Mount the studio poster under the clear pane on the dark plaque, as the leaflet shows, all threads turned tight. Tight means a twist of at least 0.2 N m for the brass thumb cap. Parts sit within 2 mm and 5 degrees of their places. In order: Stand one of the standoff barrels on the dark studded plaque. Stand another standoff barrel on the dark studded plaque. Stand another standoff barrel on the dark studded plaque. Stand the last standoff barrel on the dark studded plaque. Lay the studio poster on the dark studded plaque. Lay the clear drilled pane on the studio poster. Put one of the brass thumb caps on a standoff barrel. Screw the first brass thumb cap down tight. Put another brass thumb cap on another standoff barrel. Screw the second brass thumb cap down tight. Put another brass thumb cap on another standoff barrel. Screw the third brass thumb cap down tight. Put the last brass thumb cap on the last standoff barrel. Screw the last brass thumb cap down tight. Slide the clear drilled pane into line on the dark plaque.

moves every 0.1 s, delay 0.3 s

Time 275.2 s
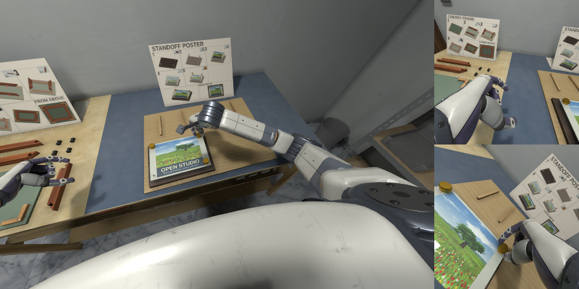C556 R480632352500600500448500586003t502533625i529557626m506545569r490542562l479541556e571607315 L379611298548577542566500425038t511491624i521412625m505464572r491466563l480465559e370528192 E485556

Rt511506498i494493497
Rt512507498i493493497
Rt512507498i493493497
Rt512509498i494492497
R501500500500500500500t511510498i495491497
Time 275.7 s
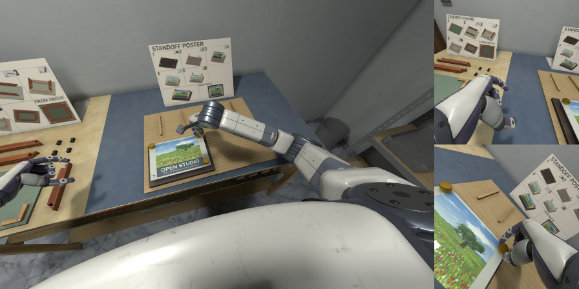C556 R480632352500600500448500585006t505531625i526559626m506545569r490542562l479541556e571607315 L379611298548577542566500425038t511491624i521412625m505464572r491466563l480465559e370528192 E485556

Rt508510498
Rt507505498i498495498
Rt506498499i500502499
Rt505495500i500505500
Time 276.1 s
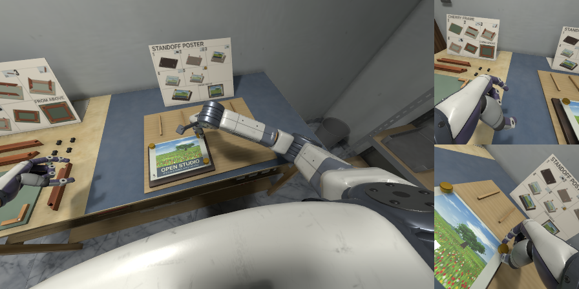C556 R479632352500600500448500585011t510528625i518562626m506545569r490542562l479541556e571607315 L379611298548577542566500425038t511491624i521412625m505464572r491466563l480465559e370528192 E485556

hold
hold
hold
R500500501
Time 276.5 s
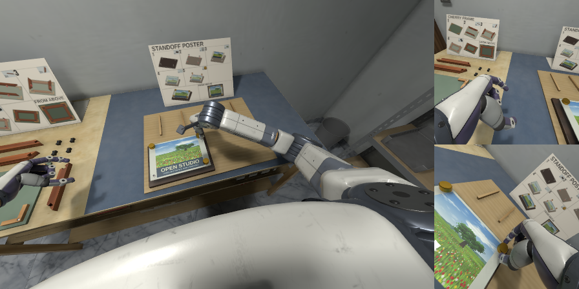C556 R480632352500600500448500585015t515525624i515564626m506545569r490542562l479541556e571607315 L379611298548577542566500425038t511491624i521412625m505464572r491466563l480465559e369528192 E485556

hold
Rt499501500i500502500m500499504r500500502l500500501
Ri500502499r500498504l500500502
Rm500499504
R502493500t499494500i499508500r500500502l500500502
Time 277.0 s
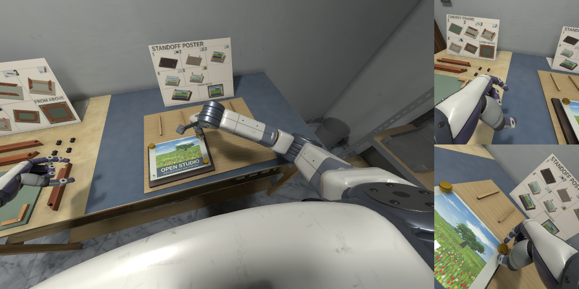C556 R480632352500600500448500585018t516523625i515567626m506545569r490542562l479541556e571607315 L379611298548577542566500425038t511491624i521412625m505464572r491466563l480465559e369528192 E485556

R505484501r500500501
R519480505l500499501
R535484508i500502500
R549491511500502500500
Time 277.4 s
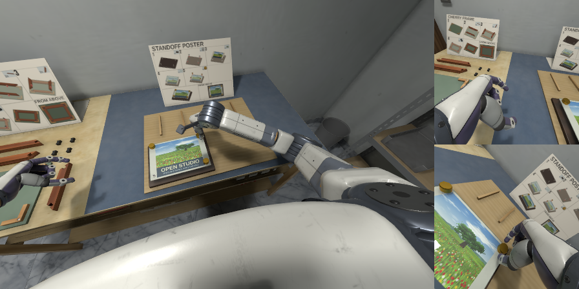C556 R480631352500600500448500585019t515523625i515570625m506544574r490540566l479540558e571607315 L379611298548577542566500425038t511491624i521412625m505464572r491466563l480465559e370528192 E485556

R555496512500505500500l501499501
R556499513500508500500
R555501513500509500500e545486483
R555501513500510500500
